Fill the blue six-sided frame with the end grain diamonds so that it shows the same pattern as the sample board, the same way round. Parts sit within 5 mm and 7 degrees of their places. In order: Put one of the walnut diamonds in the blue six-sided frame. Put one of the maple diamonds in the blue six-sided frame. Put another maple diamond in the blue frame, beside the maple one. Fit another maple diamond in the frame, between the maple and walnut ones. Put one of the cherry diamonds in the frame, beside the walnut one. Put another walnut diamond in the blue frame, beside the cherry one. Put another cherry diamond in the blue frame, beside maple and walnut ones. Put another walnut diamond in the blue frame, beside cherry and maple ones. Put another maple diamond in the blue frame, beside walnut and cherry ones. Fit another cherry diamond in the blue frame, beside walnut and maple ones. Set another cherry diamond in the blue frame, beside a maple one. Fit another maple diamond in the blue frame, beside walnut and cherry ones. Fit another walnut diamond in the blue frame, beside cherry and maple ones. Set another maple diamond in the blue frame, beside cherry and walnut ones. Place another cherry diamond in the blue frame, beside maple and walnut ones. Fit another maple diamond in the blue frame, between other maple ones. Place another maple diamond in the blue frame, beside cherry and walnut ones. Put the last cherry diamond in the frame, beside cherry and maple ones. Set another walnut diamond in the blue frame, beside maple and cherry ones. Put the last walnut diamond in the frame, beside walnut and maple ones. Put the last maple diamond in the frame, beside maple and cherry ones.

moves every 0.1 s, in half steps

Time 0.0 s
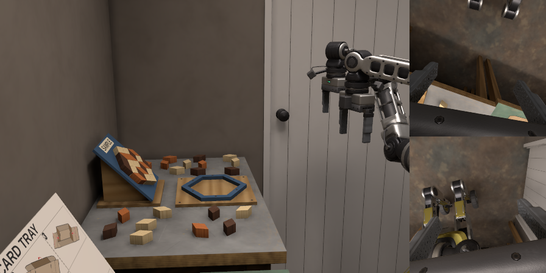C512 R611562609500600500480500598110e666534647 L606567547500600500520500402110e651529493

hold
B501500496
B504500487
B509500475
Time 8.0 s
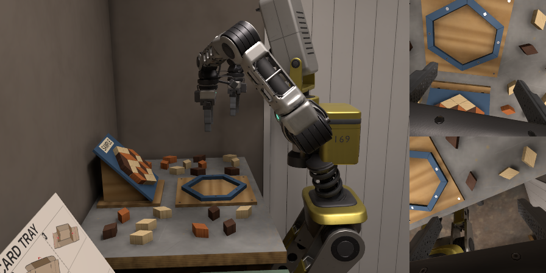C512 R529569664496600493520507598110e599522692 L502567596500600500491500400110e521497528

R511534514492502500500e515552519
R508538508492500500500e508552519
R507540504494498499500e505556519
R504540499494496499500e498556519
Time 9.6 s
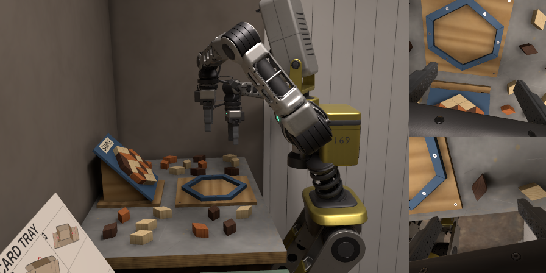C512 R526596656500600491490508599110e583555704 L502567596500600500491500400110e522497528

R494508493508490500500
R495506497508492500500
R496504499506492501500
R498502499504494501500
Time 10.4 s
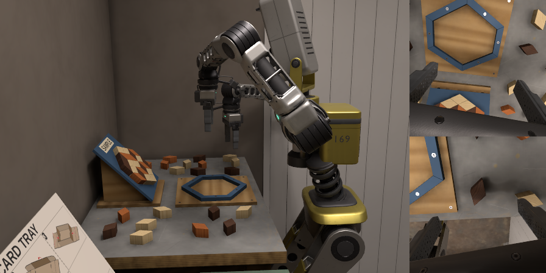C512 R525598655500600500481500598110e577554704 L502568596500600500491500400110e521497528

hold
hold
R500502500502500500460 L504504493500500500460
R500506500502500500460 L509514484500498498460
R500512500500500500460 L517526469501496496460
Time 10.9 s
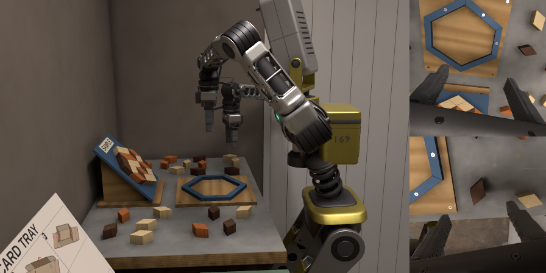C512 R525599655500600500481500598070e577555704 L502569594501600500492500400070e521497527

R500518500500500500484 L525538457501494494484
R502522500 L532550443500494492500
R502524500 L536560436500494490500e498500457
R500526500 L536564436500494490500
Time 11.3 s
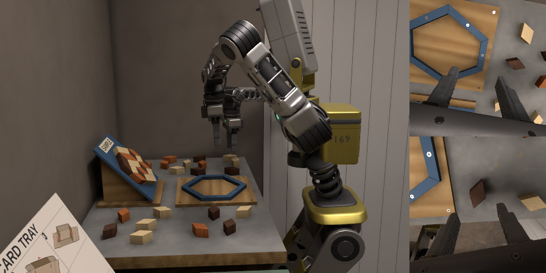C512 R525603655500600500481500598054e578555704 L509580582507600500496501400054e520497517

R500526502 L536566436498492492500
R500526500 L536570436498492492500
R500526500 L538572436500494492500e491512469
R500526500 L538576436500494490500e490514476
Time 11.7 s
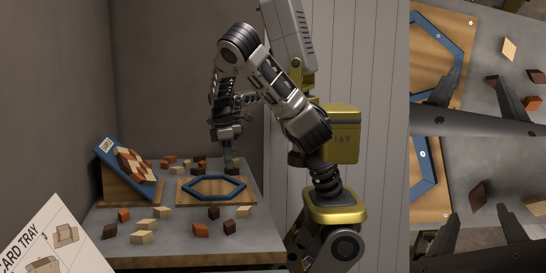C512 R525609655500600500481500598054e578555704 L517595568513599500502500400054e519499510

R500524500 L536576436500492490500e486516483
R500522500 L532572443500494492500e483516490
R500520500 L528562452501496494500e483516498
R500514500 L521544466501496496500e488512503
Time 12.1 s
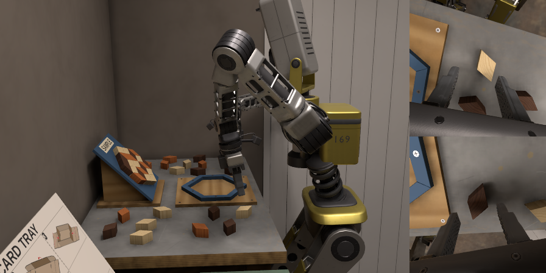C512 R525615655500600500481500598054e578556704 L525611555520598502506500400054e515503507

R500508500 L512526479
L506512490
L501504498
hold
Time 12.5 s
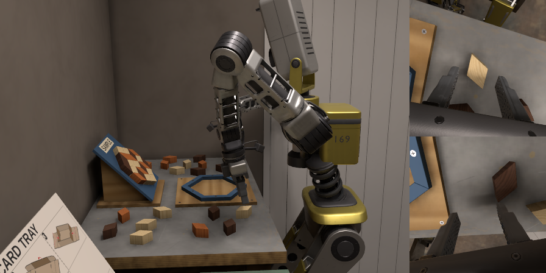C512 R525616655500600500481500598054e578556704 L526615552520598502507501400054e514503508

hold
R495498505
R489496513
R479496523
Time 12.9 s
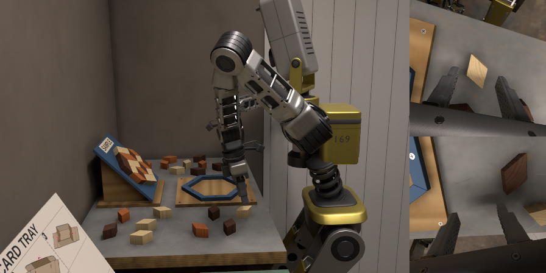C512 R524615656500600500481500598054e578556704 L526615552520598502507501400054e514503508

R473496533
R470500538
R470504538
R478504528500502500500
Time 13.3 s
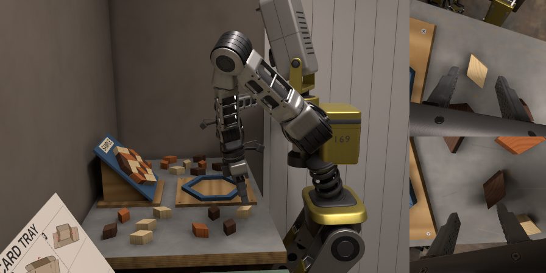C512 R517615665500600500481500598054e578556704 L526615552520598502507501400054e514503508

R485504516
hold
R499500502
hold
hold
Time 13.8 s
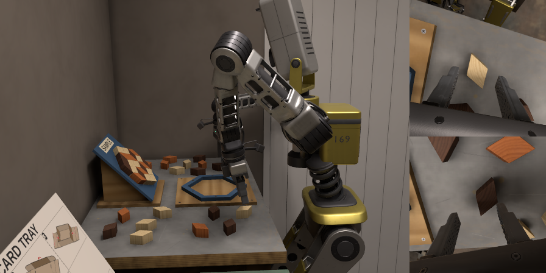C512 R515616667500600500482500598054e577556704 L526615552520598502507501400054e514503508

R494504508
R489510515
R488516517498500500500
R489520515
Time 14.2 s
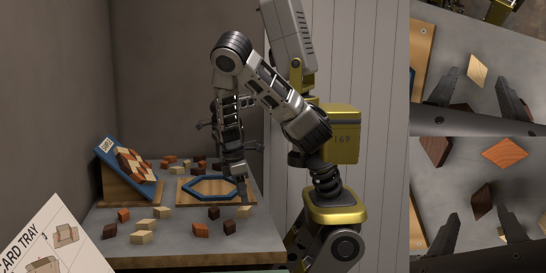C512 R513618669500600500482500598054e577556704 L526615552520598502507501400054e514503508

R494524508
R499522502
R498516500
R500512500
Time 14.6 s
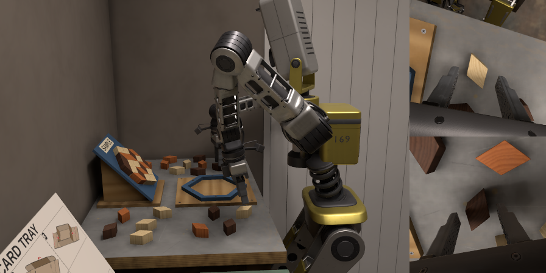C512 R513622671500600499482501598054e576557704 L526615552520598502507501400054e514503508

hold
hold
hold
hold
R500500500500500502475
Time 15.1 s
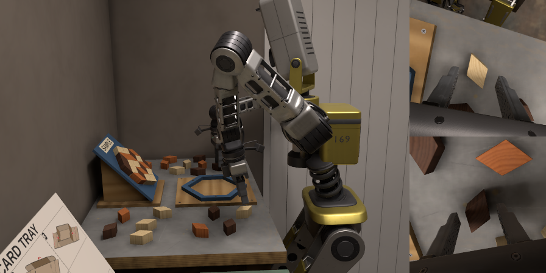C512 R513623670500600499482501598054e576557704 L526615552520598502507501400054e514503508

hold
hold
hold
R500498500
R500490500
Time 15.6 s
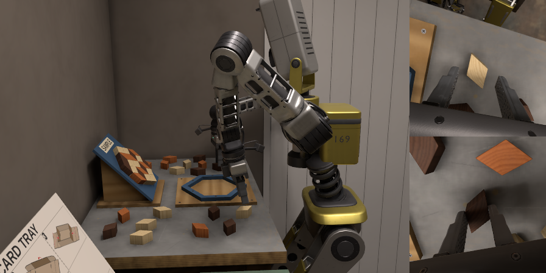C512 R513623670499600500482500598032e576557704 L526615552520598502507501400054e514503508

R500480500502500500500
R500466498
R499452494500502500500
R499448480500504500500
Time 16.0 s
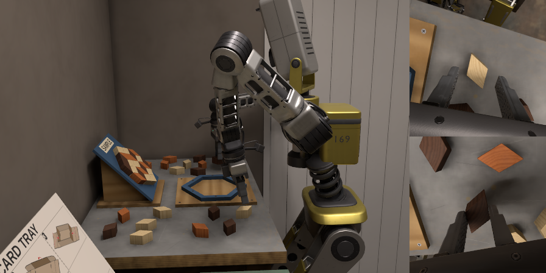C512 R512615670499600500483500599032e577556704 L526615552520598502507501400054e514503508

R501452461500504500500
R499466441500506498500
R499480424500508498500
R499490416500508500500
